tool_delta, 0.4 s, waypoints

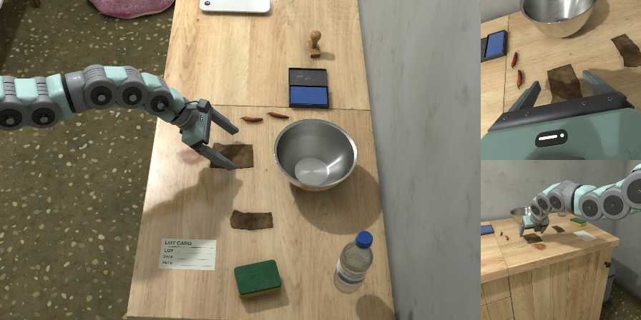R -17 1152 832, 67 74 -4, -6 0 -100, 101. Base. Camera 1187, 0 82 57, 100 -1 0

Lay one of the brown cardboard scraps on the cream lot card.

R496500510500499500500 B500500500
